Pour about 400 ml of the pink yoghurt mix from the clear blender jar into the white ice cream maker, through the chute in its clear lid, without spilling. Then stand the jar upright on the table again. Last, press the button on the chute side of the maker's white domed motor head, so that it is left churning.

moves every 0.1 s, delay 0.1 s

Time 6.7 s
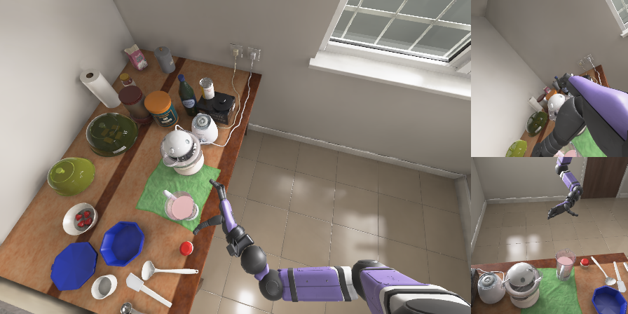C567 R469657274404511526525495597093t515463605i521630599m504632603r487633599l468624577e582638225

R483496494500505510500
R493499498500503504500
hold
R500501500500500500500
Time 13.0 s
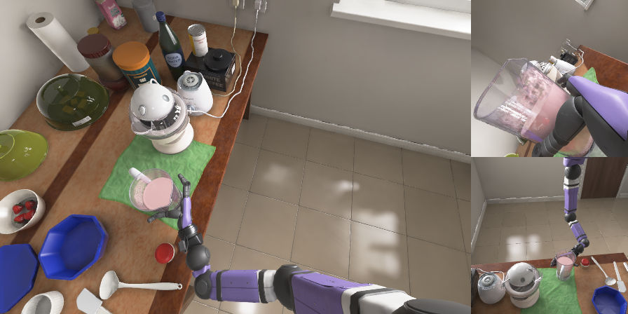C567 R435657288412486545545500589093t515463605i521630599m504632603r487633599l468624577e533644225

Rt500504503i500495505r500495505l501496505
Rt500505503i500495505m500495505r500496504l502496505
Rt500505503i500494505m500496504r500495505l501496504
Rt500499499i500493505m500495504r500494505
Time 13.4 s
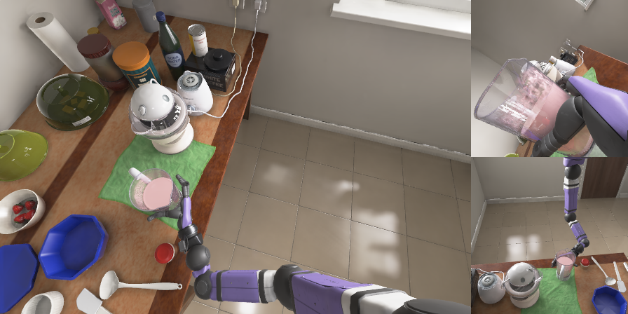C567 R435657288412486545545500589093t515467608i521624605m504626609r487627605l470619583e533644225

Rt500497498i500493505m500494504r500494505l501497503
Ri500494504m500495504r500493505l501499502
Ri500495504m500495504r500493504
Ri500495503m500495503r500493504l501498503
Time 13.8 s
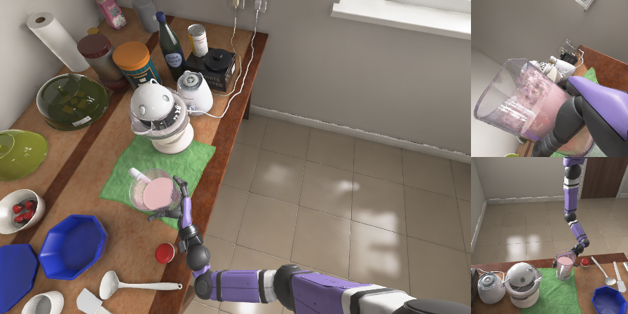C567 R435657288412486545545500589093t515466607i521616611m504619614r487620611l471616587e533644225

Ri500495504m500495504r500494504l501496504
Ri500494503m500495503l500495504
Ri500494504m500495503r500496503l500495504
Ri500498501m500494503r500494503l500495504
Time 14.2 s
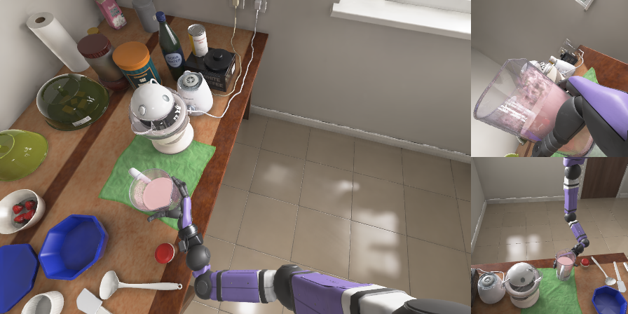C567 R435657288412486545545500589093t515465607i521610616m504613619r488612616l472612591e533644225

Ri500499500m500495503r500494503l500495504
Ri500498500m500496503r500494502l500495504
Rm500496502r500495501l500495503
Rm500495501r500501500l500496503
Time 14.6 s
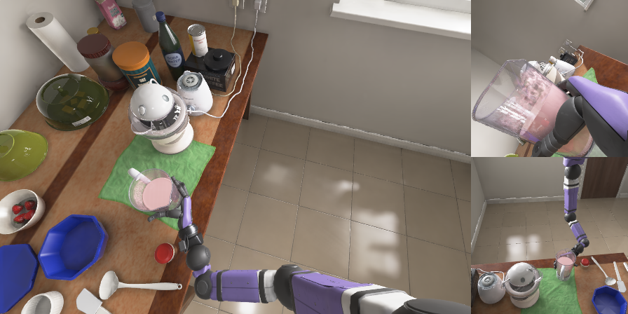C567 R435657288412486545545500589093t515465607i521611616m504607622r488606619l472606596e533644225

Rm500494500l500496503
hold
Rt500504503i500497501m500499500r500497501l500497502
Rt500515509i500490503m500496501r500494502l500499500
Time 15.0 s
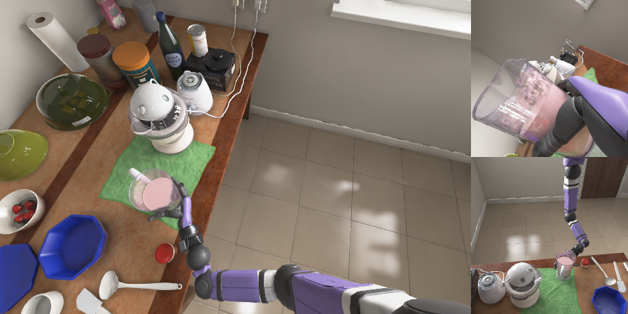C567 R435658288412486545545500589093t515465607i521608616m504602623r487608619l471601599e533644225

Rt501526514i499483504m500491501r500492503l500499501
Rt500528512i499482504m500488501r500493502l500498501
Rt501527508i499481504m500483499r500493502
Rt502526507i500476505m500481499r500493502
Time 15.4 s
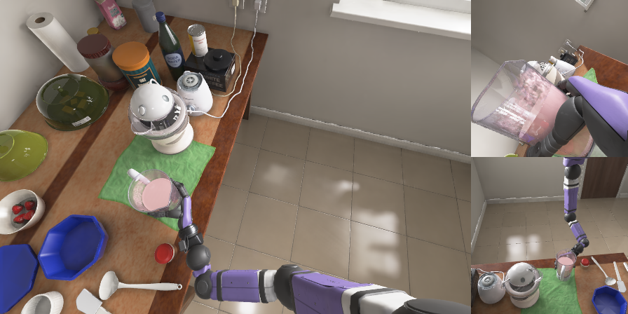C567 R435658288412486545545500589093t515483618i521601618m504598623r487603621l471599600e533644225

Rt501530504i500474505m500479498r500495501l500502499
Ri499473505
Rt500529504
Rt500528504l500499501
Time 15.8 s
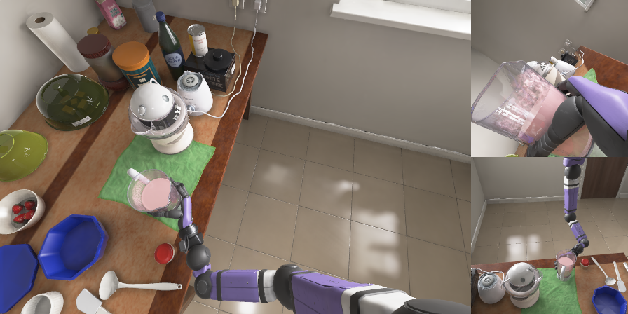C567 R436658288412486545545499589093t515484620i521603619m504597623r488600621l471600599e533644225

R498498499499497500500t500527504i499472505m501481499
R498497500499494500500
R499495501499489500500t501526503l500498501
R500492502499484501500
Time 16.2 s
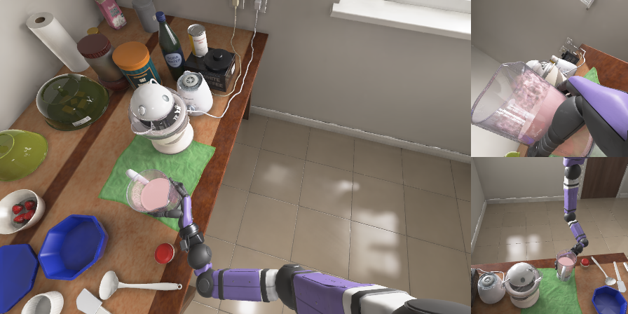C567 R435657288410486542542499591093t514483620i521603619m504596623r487599621l472599600e535644226

R502492503500481501500
R502492504500481501500
R500492504500481501500m501479499r500495501l500503498
R499493504500481501500
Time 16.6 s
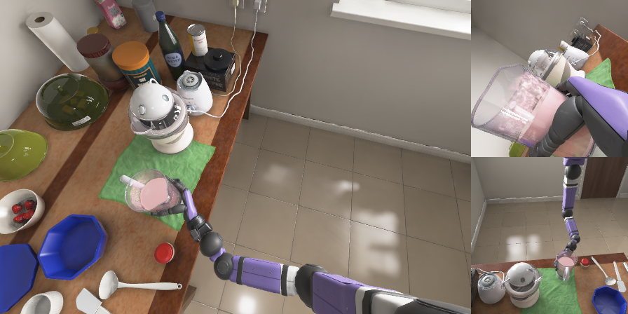C567 R435656289403485519519500598093t511483619i521602619m503596623r487599621l472598600e549644225

R500494504500482502500t506526504m502480499
R500495504500482502500l500503498
R499494504500481502500
R499494505500481502500
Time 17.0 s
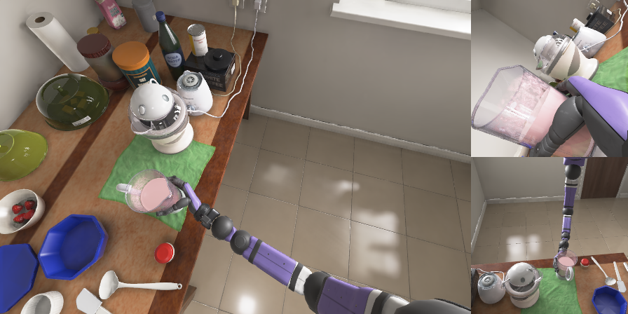C567 R435656288401484493493500600093t511483619i521602620m502596623r487598621l472601598e552644221

R498494505500481502500
R498494505500481501500t507527504i499473504m502480499r500495501
R498494505500481501500
R498496505501482502500i499472504
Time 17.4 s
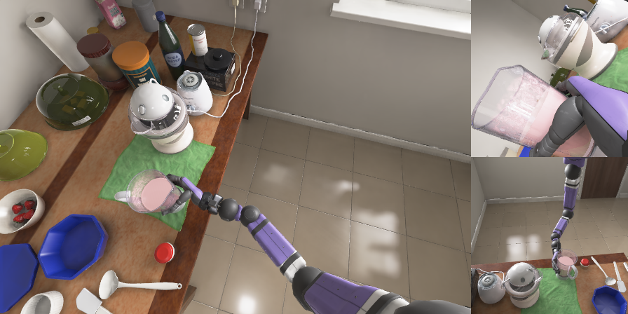C567 R435656288407483467466501594093t511483619i521602620m502596623r487598621l472603597e544644225

R498499504500481502500
R498501504500481501500
R498501505500484501500
R498502503500488501500
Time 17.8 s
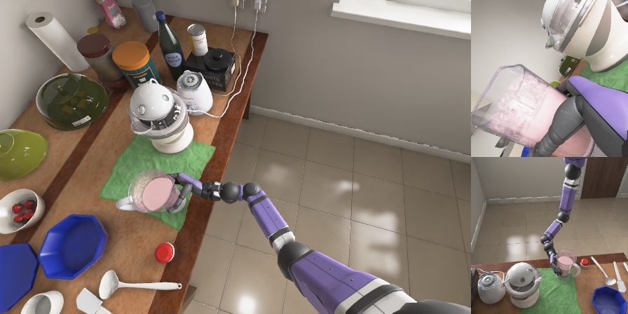C567 R435657289419481444443500582093t512482619i520602620m502596624r486598621l472603597e536643242

R499501501500491500500
R499500500500494499500
hold
hold
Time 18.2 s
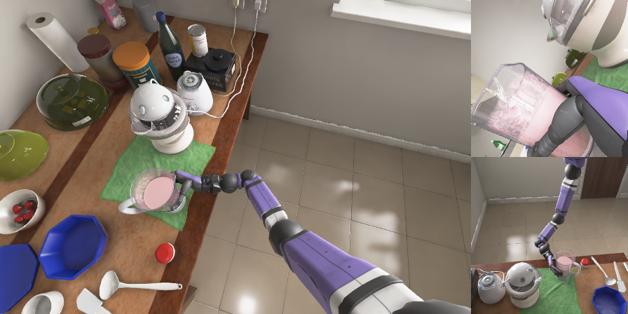C567 R435657289428481434432499574093t514482620i520602620m502595624r487597621l472603597e531639255

hold
R500500500500500500500
hold
hold
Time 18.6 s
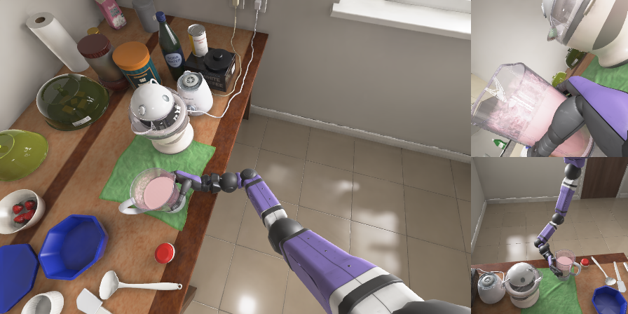C567 R435657289428481433432499574093t514482620i520602620m503595624r487597621l472603597e531639255

hold
Rt501527504i500476504m502484499r500498500
Rt498511503i500490503m501493500r500499500
Rt500499500i500501500m500501500r500501500
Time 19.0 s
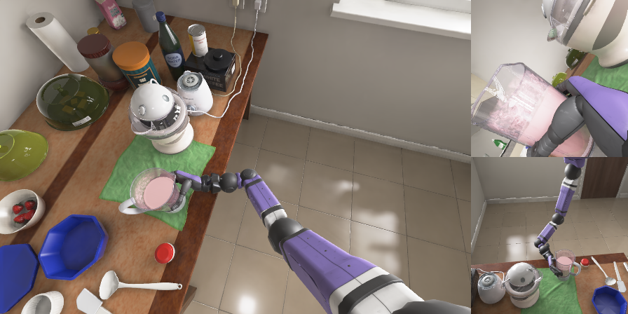C567 R435657289428481433432499574093t515482620i520602620m503595624r487597621l472603597e531639255

Rt500498499i500501500m500502500r500499501l500502499
Rt501497497i500502499m500502500r500503500l500504498
Rt498497497i500502498m500503500r500504499l500505497
Rt500494495i500510494m500516494r500514493l500507494
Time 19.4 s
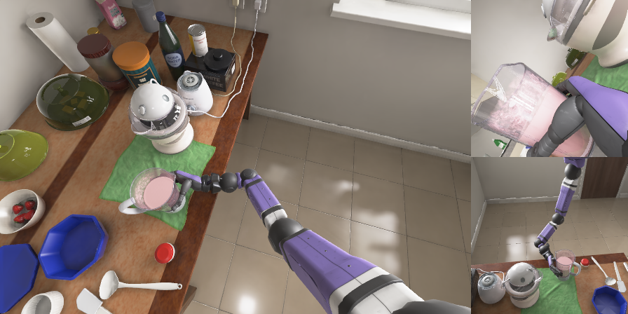C567 R435657289428481433432499574093t515479618i520605618m502598624r486599621l472605596e531639255

Rt500488491i501519484m501522488r501523486l498514487
Rt499485485i501516488m501523486r501523485
Rt500489486i501510491r501511492l499507493
Rt500497492m501507495r500506495l499502497
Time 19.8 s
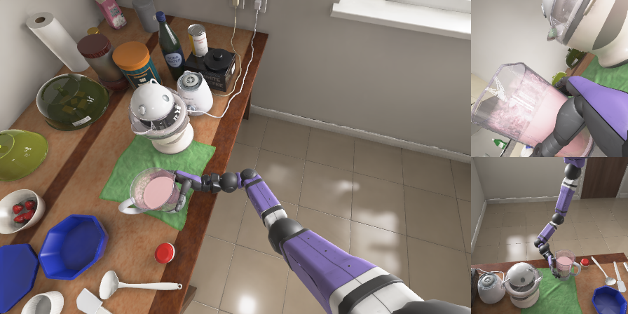C567 R435657289428481433432499573093t515466609i521622606m503619613r487621609l470618585e531639255

Rt503498495
hold
Rt504496493
Rt505496493
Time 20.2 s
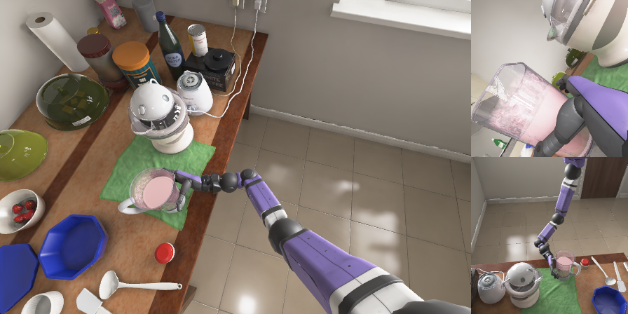C567 R435657289428481433432499573093t512466607i521625604m504626608r487627605l469620582e531639255

R500500500500503500500t505495493
R501500499500507500500t506495492
R503501497500514499500
R505501497500522499500t506495492
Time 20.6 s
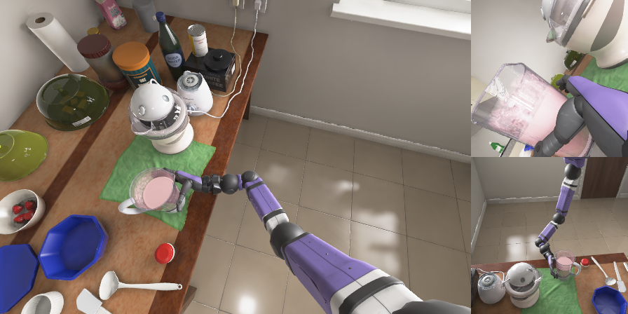C567 R435658289425481437436500577093t513466607i521625604m504626608r487627604l469620582e533640251

R507500495500526499500t506494492
R506499494500527500500
R504499497500526500500t502497497
R503500497500523499500t500501500
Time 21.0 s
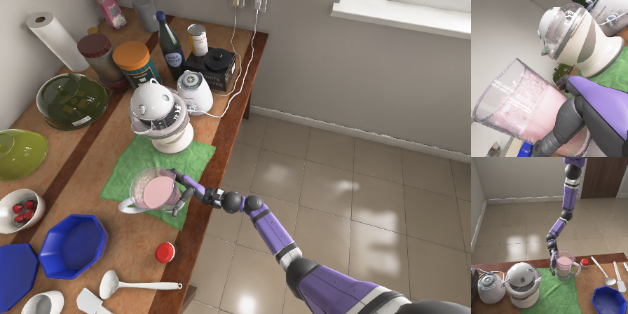C567 R437658289408483464464500593093t516466607i521625604m504626608r487627604l469620582e544644227

R502499497500521499500t499502501
R500499497500520500500
R499500497500520500500
R497500497500520499500
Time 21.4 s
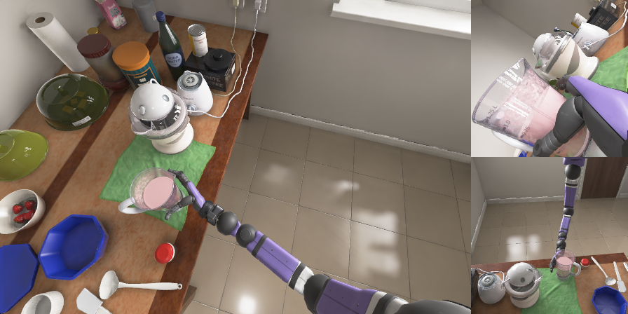C567 R437657289401484494494500600093t515468608i521625604m504626608r487627604l469620582e553644220

R496500497500521499500
R495499496500522499500
R495499496499520500500
R495499497499515500500
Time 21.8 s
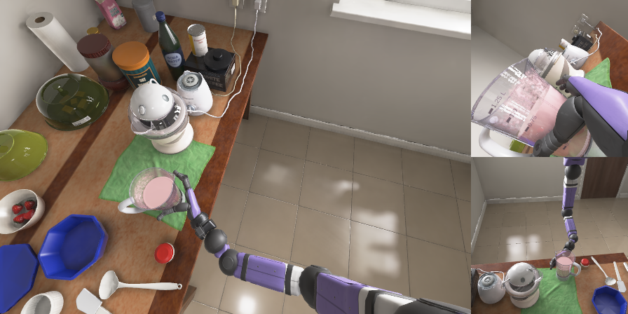C567 R437658289404486523523500597093t514467608i521625604m504626608r487627604l469620582e548644225

R497500499500509500500t501500500
hold
hold
R499500501500501500500
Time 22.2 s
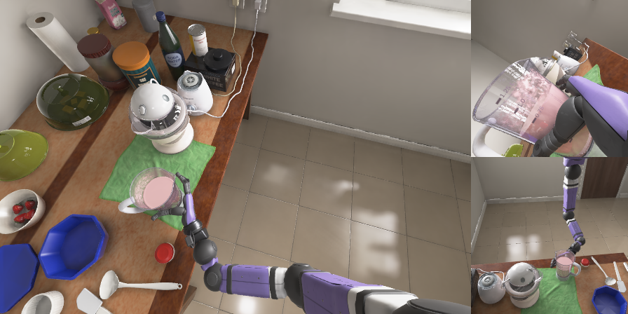C567 R436658289408486536537500593093t515467608i521625604m504626608r487627604l469620582e540644226

Rt501501501
hold
R499499500
Rt499500500i500496503m500494504r500495504l502496505
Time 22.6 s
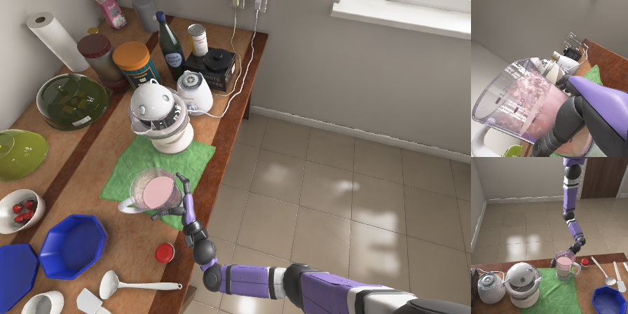C567 R436658289408486537537500593093t516467608i521625604m504626608r487627604l469620582e540644226

R498499498
R499500498i500497503m500495504r500495504l502496505
R499500498i500497503m500496504r500496504l501495505
Ri500497503m500496504r500496503l501495505
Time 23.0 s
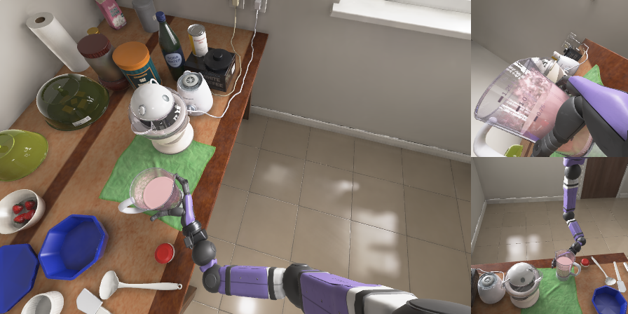C567 R436657288408486537537500593093t515467608i521621606m504621612r487622608l471616587e539644226

Ri500496504m500495504r500495504l500495504
Ri500496504m500494504r500494504l500495504
Ri500495504m500494504r500495504l500495504
Ri500493504m500494503r500494504l500495504
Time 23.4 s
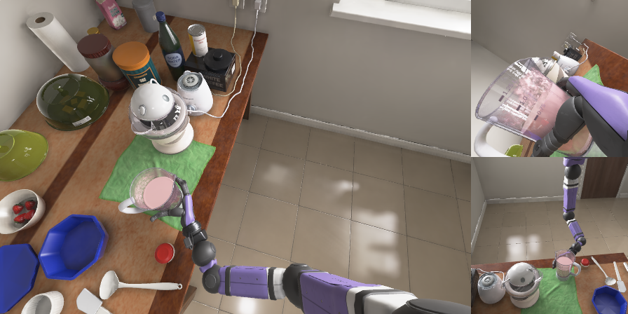C567 R436657288408486537538500593093t515467608i521617611m504615617r487617613l472610592e539644226

Ri500492505m500494503r500494504l500495504
Ri500493504m500495503r500492504l500495503
Ri500497502m500495503r500492503l500495503
Ri500500499m500495502r500497501l500496502
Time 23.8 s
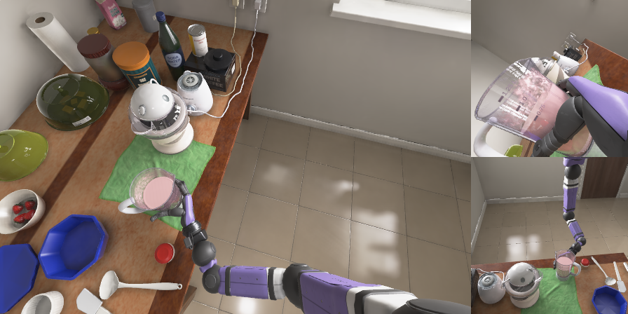C567 R436657288408486537538500593093t515467608i521610616m504608621r487609618l472604597e539644226

Rm500494501l500499501
Rm500495500r500501500
Rt500502502i500497502m500499500l500504498
Rt500511507i500491504m500497501r500497501l500501500
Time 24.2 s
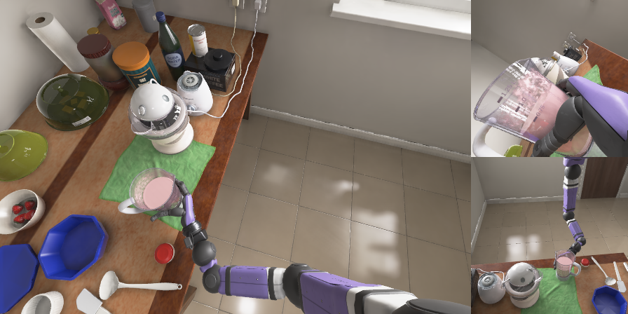C567 R436657289408486537538500593093t515467608i521610615m504604623r487607619l472601599e539644226

Rt501521512i500485505m500492502r500494502l500499501
Rt502530514i499480505m500487502r500492503
Ri499481504m500487501r500494502l500498501
Rt502527506i499475505m500480498r500494502l500498501
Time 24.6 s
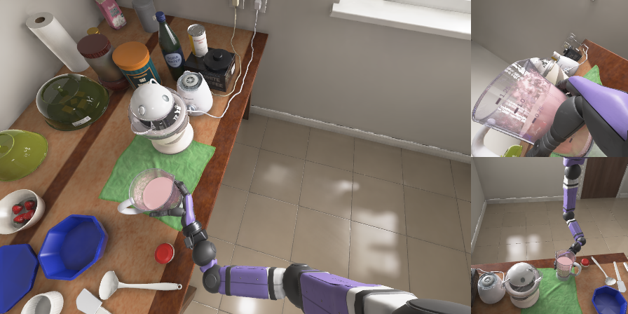C567 R436657289408486537538500593093t515482619i521603618m504600624r487604620l472601599e539644226

Rt502529506i499473505m500479498l500499500
Rt501532504l500501499
Rm500483499l500503498
Rt501532504
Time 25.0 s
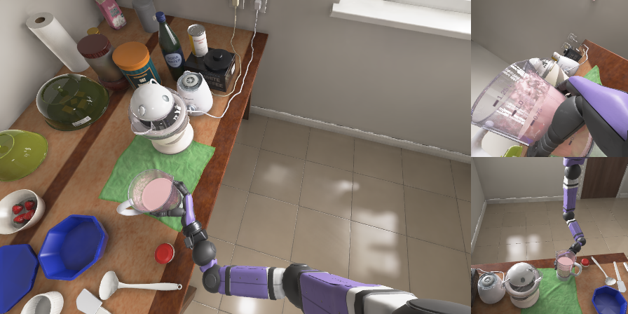C567 R436657289408485537538499593093t514483620i521602620m504597624r487600621l472600599e539644226

hold
R498498499t501530503i500472504m501482499
R498496499
R498491499t500528503
